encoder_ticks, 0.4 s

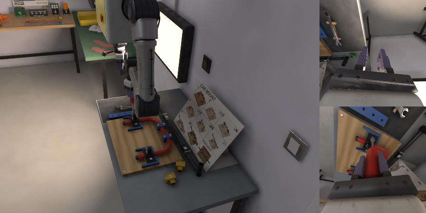R joints -3 23 -85 122 -1 -99 -41, 55 -24 206, 1 1 -100, 81 58 1, 29. L joints -29 69 -52 132 8 -60 58, 62 321 207, 0 0 -100, 26 96 -1, 28. Torso joints 706. Base. Camera -266 -1189 993, 31 75 -58, 94 -35 6
2015,2306,1085,3439,2034,921,1584,29,1715,2837,1460,3548,2142,1367,2707,28,706,0,0,2048

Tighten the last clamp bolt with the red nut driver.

2202,2294,896,3436,2150,936,1163,0,1715,2837,1460,3548,2142,1367,2707,28,706,0,0,2048
